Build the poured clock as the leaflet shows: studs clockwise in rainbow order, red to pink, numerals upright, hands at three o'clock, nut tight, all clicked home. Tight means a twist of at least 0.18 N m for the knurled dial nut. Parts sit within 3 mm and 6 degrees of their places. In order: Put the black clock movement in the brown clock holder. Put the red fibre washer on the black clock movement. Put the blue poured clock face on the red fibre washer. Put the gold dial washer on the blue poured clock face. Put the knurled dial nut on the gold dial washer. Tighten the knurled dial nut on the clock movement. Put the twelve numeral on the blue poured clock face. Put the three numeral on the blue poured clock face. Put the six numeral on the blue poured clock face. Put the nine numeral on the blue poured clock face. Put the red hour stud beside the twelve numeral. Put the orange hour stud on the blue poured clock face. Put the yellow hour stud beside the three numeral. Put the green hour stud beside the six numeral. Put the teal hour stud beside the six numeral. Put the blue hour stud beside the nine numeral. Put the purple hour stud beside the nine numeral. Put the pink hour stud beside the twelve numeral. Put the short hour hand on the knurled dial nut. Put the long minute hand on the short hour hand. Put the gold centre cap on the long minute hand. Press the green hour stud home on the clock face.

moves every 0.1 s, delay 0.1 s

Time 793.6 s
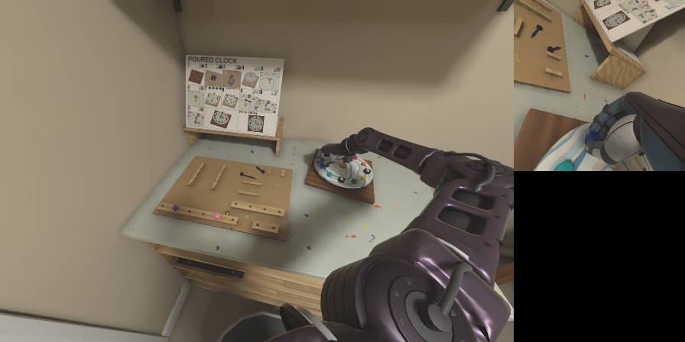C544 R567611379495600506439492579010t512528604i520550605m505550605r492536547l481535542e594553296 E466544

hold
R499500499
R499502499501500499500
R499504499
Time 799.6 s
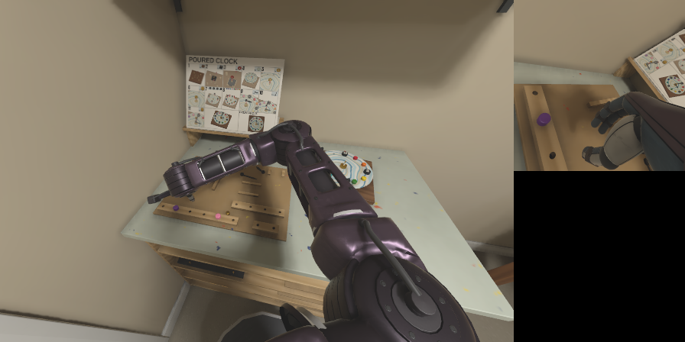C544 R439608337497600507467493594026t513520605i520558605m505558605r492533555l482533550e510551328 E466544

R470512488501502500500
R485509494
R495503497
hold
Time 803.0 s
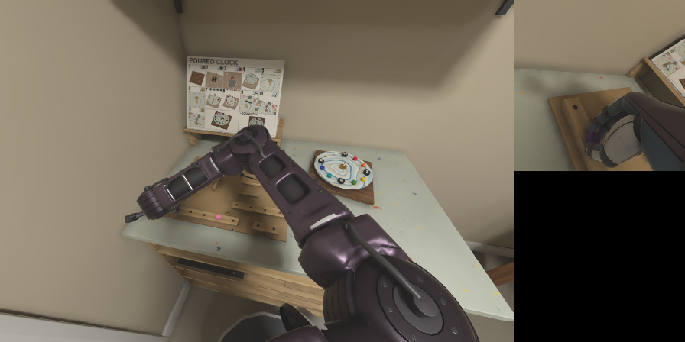C544 R429621334498600508470492595010t513526604i521548606m505549605r492533551l483533546e498553324 E466544

hold
R500499499t501510497r500500498l500500498
R500498499e499495500
R500496499e498492500
R500493499
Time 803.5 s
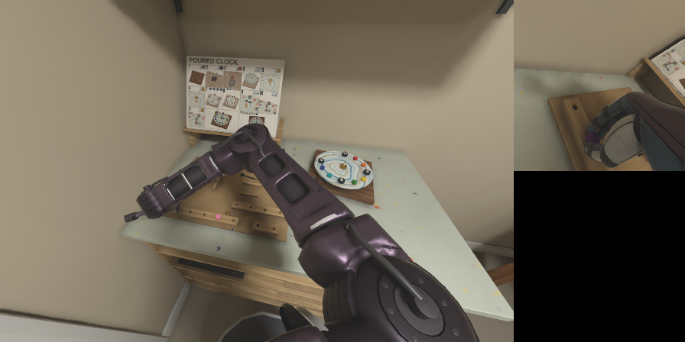C544 R429619334498600507470492595010t513526604i521548606m505549605r492533549l482533544e498550324 E466544

R500490499i498494498r499501499l500501499
R500488499e496478497
R506482502e502471499
R517475507t501511497r500501499l500501499e516471504
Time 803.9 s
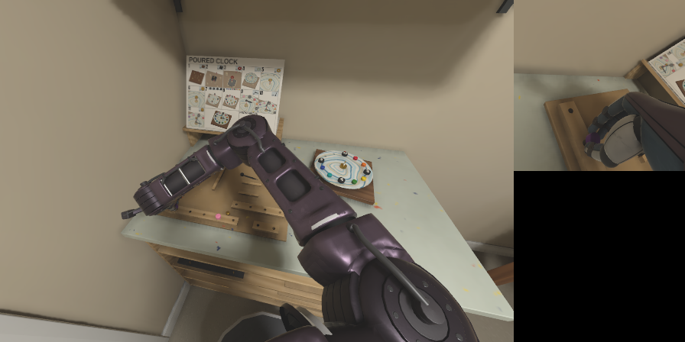C544 R430614335497600508470492595010t513526604i520548606m505549605r491534548l482534543e497543324 E466544

R532476513t501510497e535479511
R544482519r500501499e546484513
R550489521t501512496i499493497m500494497r500501500e551489512
R553494522t501514496i499492497e555494510
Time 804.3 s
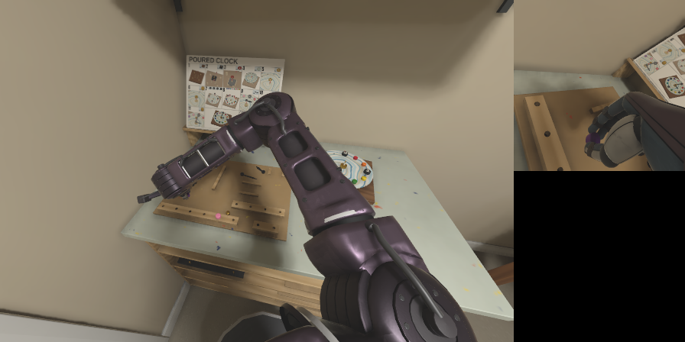C544 R448607342497600508470492595010t513526604i520548606m505549605r492535547l482535543e514536328 E466544

R552497522t501515495m500493497r500501500e557500507
R553499523i498492497
R553499523m499493497
R553499523
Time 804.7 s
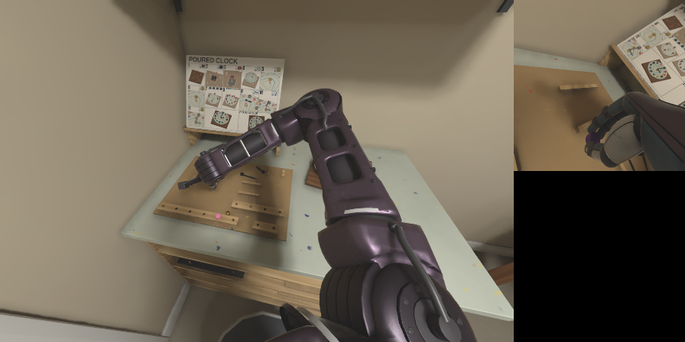C544 R466606351497600508470492595010t513526604i521547605m506549605r492536547l482535543e537537329 E466544

R553500522e559511491
R553500523e558514487
R553499523e554514483
R553500523e550512480
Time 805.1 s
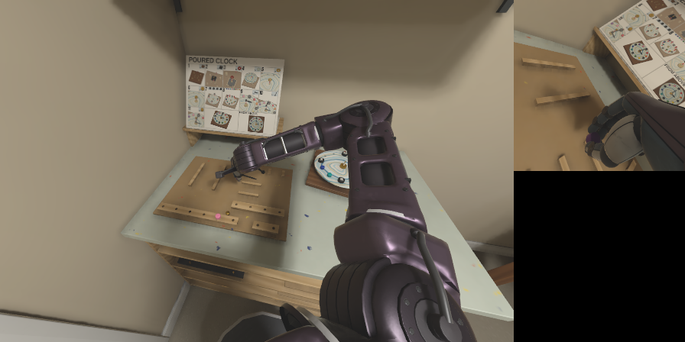C544 R487607360497600508470492595009t513526604i520547605m505549605r492536547l482535543e559542325 E466544

R552499522e545514478
R552499523e543515476
R553500523e536512476
R554500523
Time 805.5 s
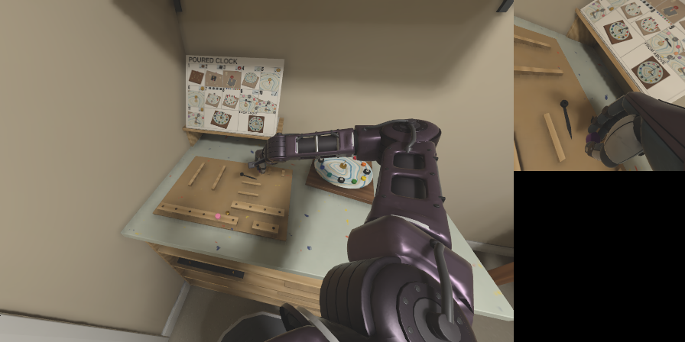C544 R508607370497600508470492595009t513526604i520547605m505549605r492536547l482535543e576547315 E466544

R552499523
R552499523
R553499523
R553500523
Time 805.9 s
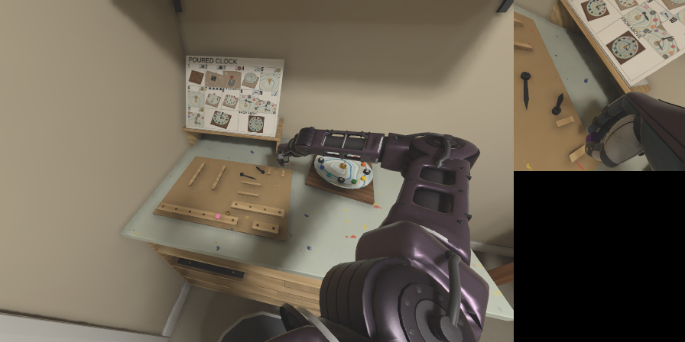C544 R530607379497600508470492595009t513526604i520547605m505549605r492536547l482535543e585550307 E466544

R552500523t502515495
R552500523500500499500
R553499523
R553499523
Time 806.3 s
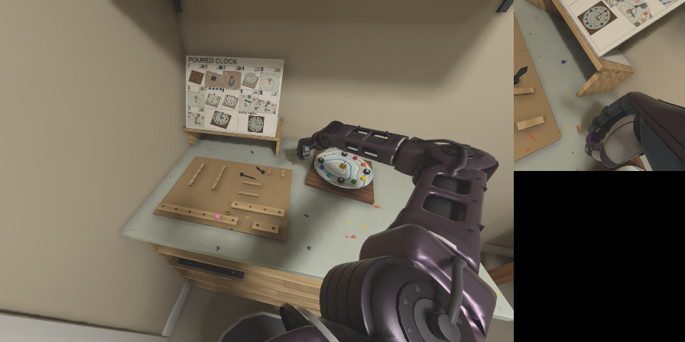C544 R551607388497600507470492595009t513526604i520547605m505549605r492536547l482535543e588551304 E466544

R552501523
R550503522500500499500
R543506519
R532509515
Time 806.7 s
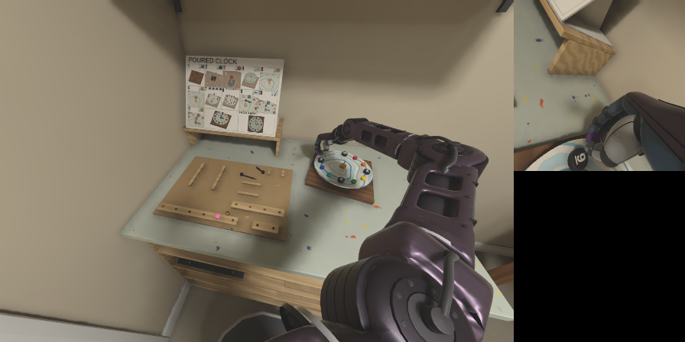C544 R571608397497600507470493595009t513526604i520547605m505549605r492536547l482535543e584551308 E466544

R518509509
R507504503501500500500
Rt502513496i498494498m500494497
Rt502510497i499496498m500495498
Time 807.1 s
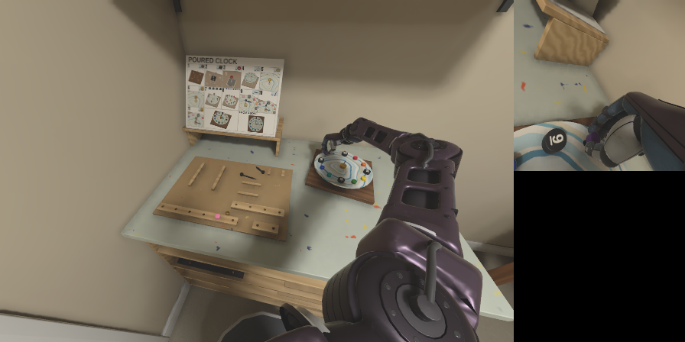C544 R576611400497600508470492595010t513526604i520548606m505549605r492536547l482535543e581552311 E466544

Ri499495498
Rt501510497
hold
hold
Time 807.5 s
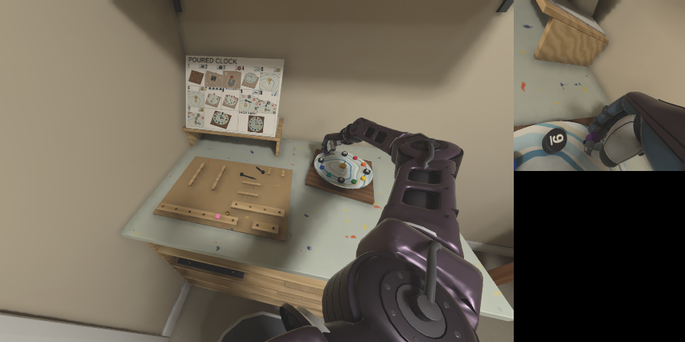C544 R576611400498600508470492595010t514526604i521548605m505549605r492536547l482535543e582552311 E466544

R498500498
hold
hold
hold
R499499499t500514495i498493498m500493497
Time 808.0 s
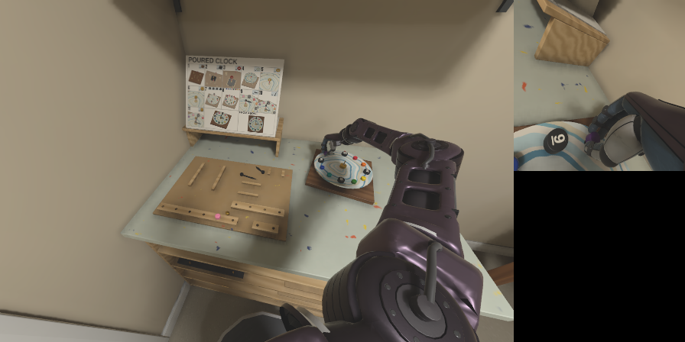C544 R576611400498600508470492595010t514526604i521548605m505549605r492536547l482535543e582552311 E466544

R499501500499500500500t500515494i498492497
R499502500t500517494i498491497m500491496
R499502499
R499501498
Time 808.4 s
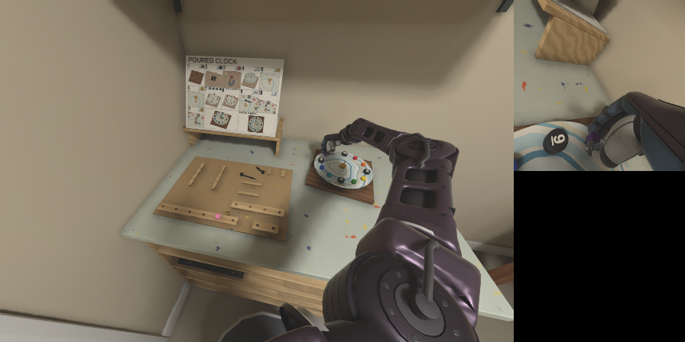C544 R576612400497600507470493595009t513527603i521548606m505549605r492536547l482535543e581552311 E466544

hold
hold
hold
R499500499
R500502499501500499500
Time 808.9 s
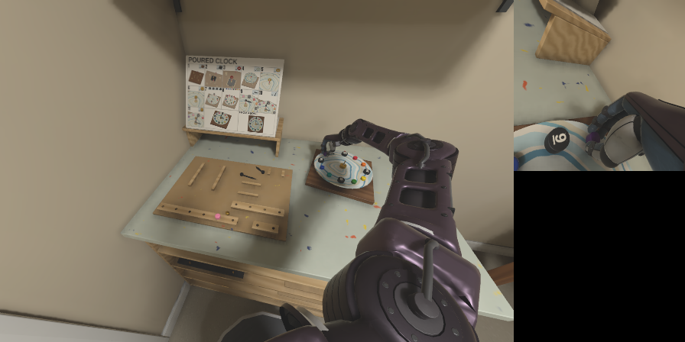C544 R576612400497600507470493595009t513527603i521548606m505549605r492536547l482535543e581553311 E466544

R499503499
R499505499t502519493i497491497m499490495
R499507499t503521491i497490496m499488494
R500508499500500500500t503524490i497489495
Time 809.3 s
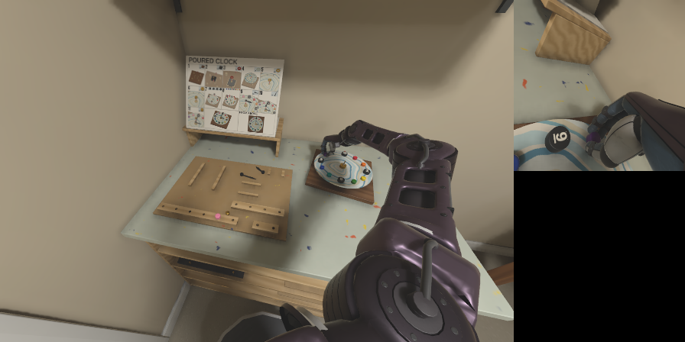C544 R576613400498600508470492595009t513527603i520547606m504549605r492536547l482535543e581553312 E466544

R500509499
R500510499t502522491i497488495
R499510500
R499501501500500500500t502521492i497486495
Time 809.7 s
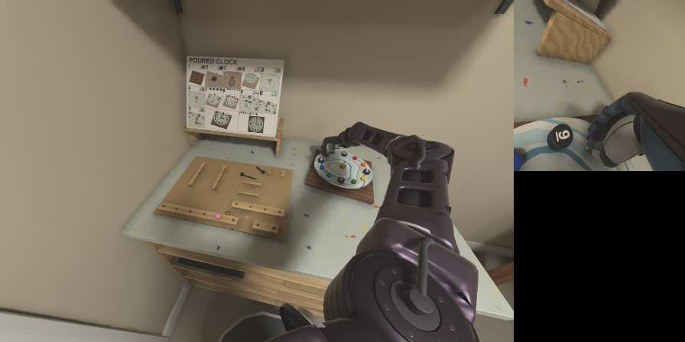C544 R576614401498600508470491595008t514528603i520548606m504549605r492536547l482535543e580554313 E466544

hold
hold
R499501499
hold
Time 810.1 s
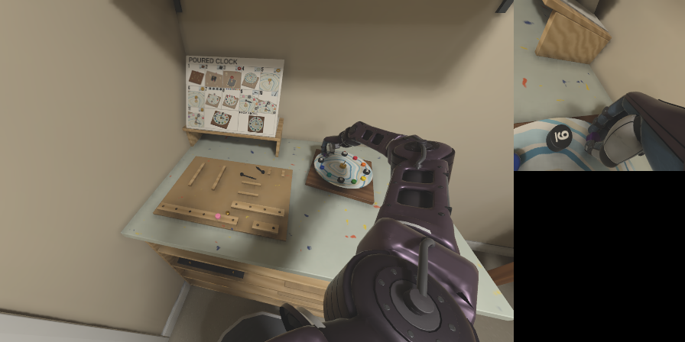C544 R576614400497600508470491595008t514527603i520548606m504548605r492536547l482535543e580553312 E466544

hold
R499500500
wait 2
R499500499
Rt501521492i498488495m501491496
Rt500509497i499495498m501496498
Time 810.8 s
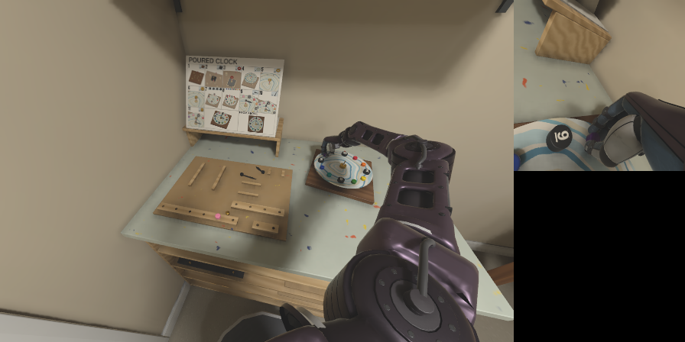C544 R576614400497600508470492595008t514527604i520547606m504548605r492536547l482535543e581553312 E466544

Rt500499500i500501500m499500500
Rt500497500i500503500m499502500
Rt500496500i500504500m499504500
Rt499492501i499512500m500508500r500499502l500499502
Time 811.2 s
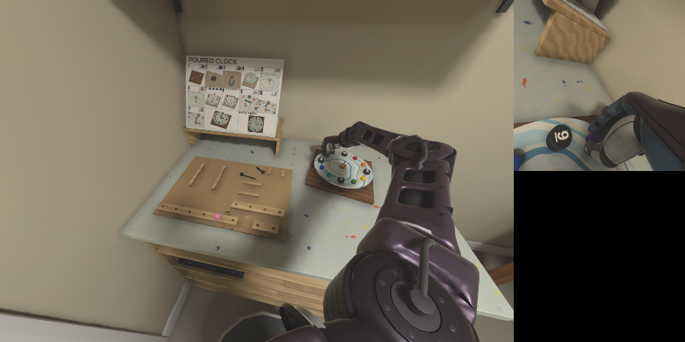C544 R576614400498600508470491595012t514525604i520550606m503550605r492536547l482535543e581553312 E466544

Rt499491501i499510499m501508500r500498505l500498505
Rt498491501i499506499m502505500r500500504l500499504
Rt498491501r500499502
R499497498t498492501i500499500r500500502l500500501
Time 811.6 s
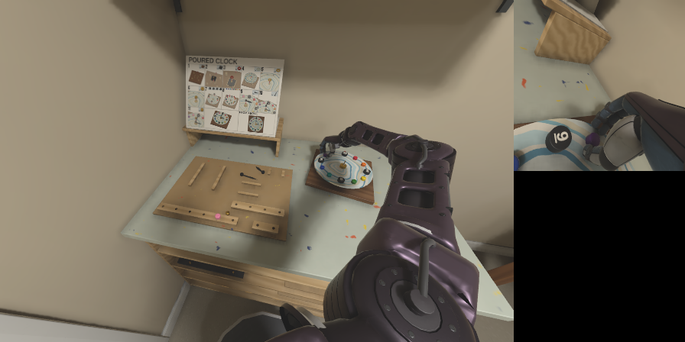C544 R576614400497600508470491595025t514521604i519559605m505558605r492535551l482533547e581553312 E466544

R499492498l500500501
R490487491499499499500
R475484482t500505500r500500502l500500501
R461487473500498500500t501506500l500500501
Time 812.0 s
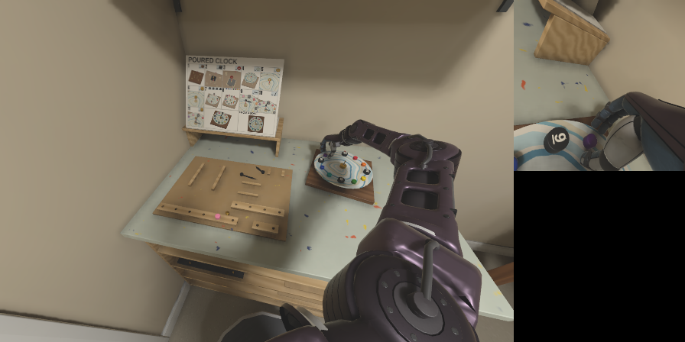C544 R574611398498600507469493595032t512513605i519558605m505558605r492534553l482533548e584551308 E466544

R454492468t501506500r500500502l500500501
R450497466500498500500l501500501
R449499465500497500500t500502500l501500502
R449500465l501500501
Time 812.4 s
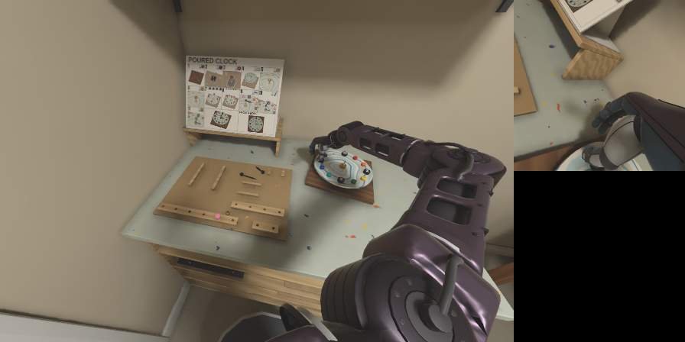C544 R553608385498600508466492594026t513520605i519558605m505558605r492534555l482533549e591552301 E466544

R449500464499497501500
R449500465
R449500465499497500500
R449500466
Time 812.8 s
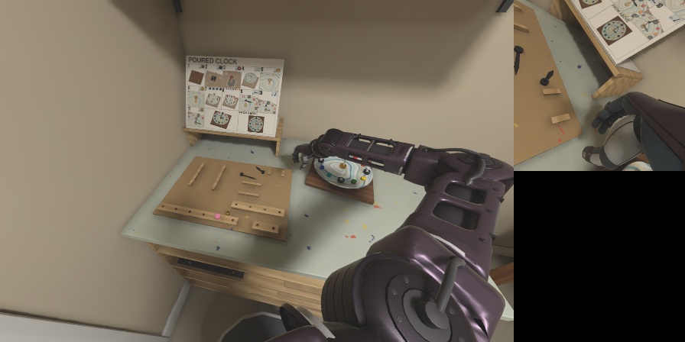C544 R536608373498600508464492593025t513520605i519558605m505558605r492534555l482533550e591552301 E466544

R449500466500497500500
R449501465
R450501466499497501500
R450500465
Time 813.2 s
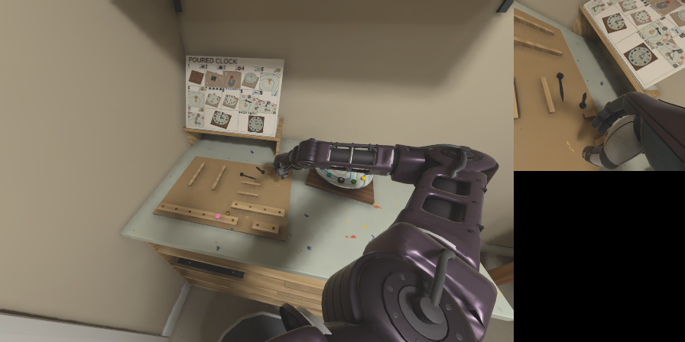C544 R516608359498600508461492592025t513520605i519558605m505558605r492534555l482533550e585551307 E466544

R450500466499497500500
R450500466
R449500466500497500500
R450500465
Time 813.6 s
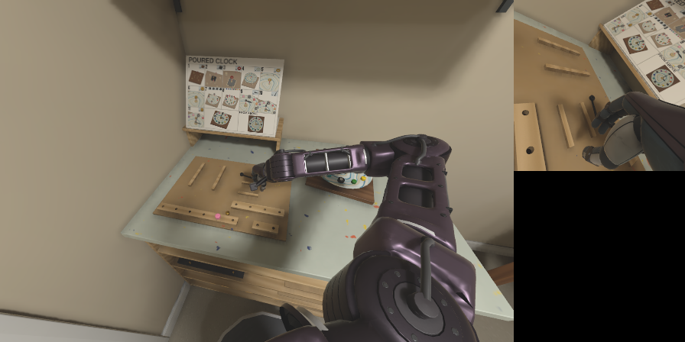C544 R496608346497600507458493590025t513520605i520558605m505558605r492534555l482533550e572552318 E466544

R450500465500497500500
R451502466
R451504466500497500500
R460509472
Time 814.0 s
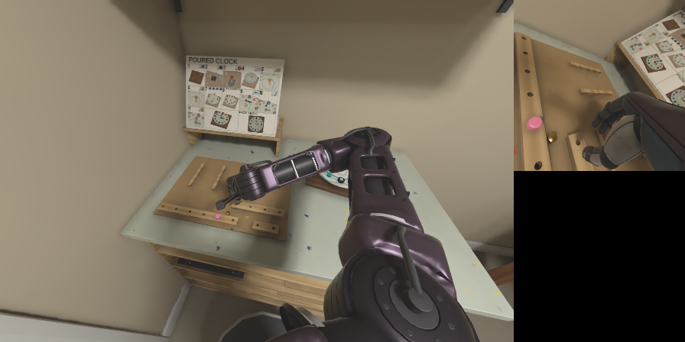C544 R477609332497600507455492589025t513520605i520558605m505558605r492534555l482533550e550554328 E466544

R471512480500498500500
R485510489
R494505494
hold
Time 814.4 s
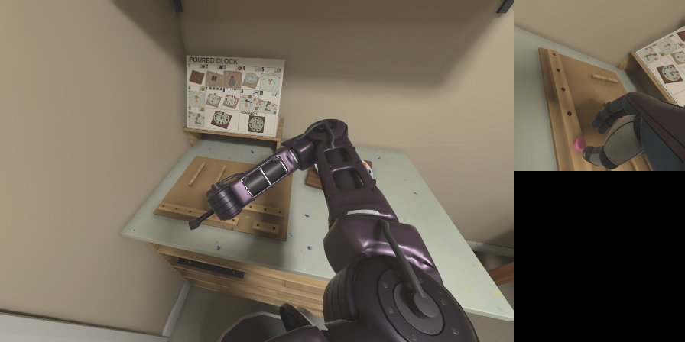C544 R467613325497600507453493588025t513520605i520558605m505558605r492534555l482533550e538552331 E466544

hold
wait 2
R500499500
R501499500
hold
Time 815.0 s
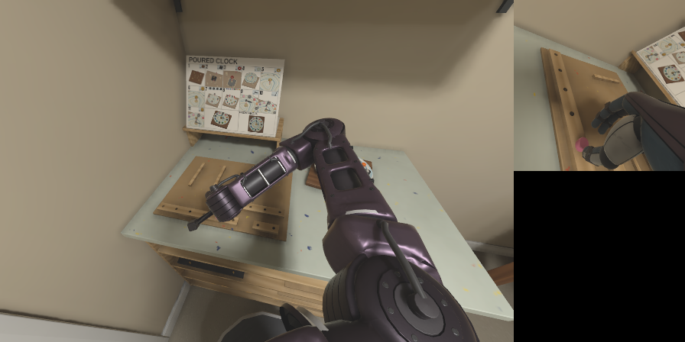C544 R467613325497600507453493588025t513520605i520558605m505558605r492534555l482533550e538551331 E466544

hold
hold
R499509499e494494501
R498517499e489494501
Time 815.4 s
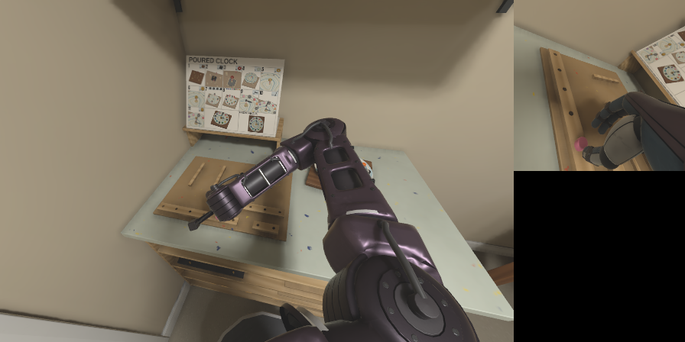C544 R467614325497600507453493588025t513520605i520558605m505558605r492534555l482533550e537551331 E466544

R498519500e490499501
R499514499
R500507499
R500502499
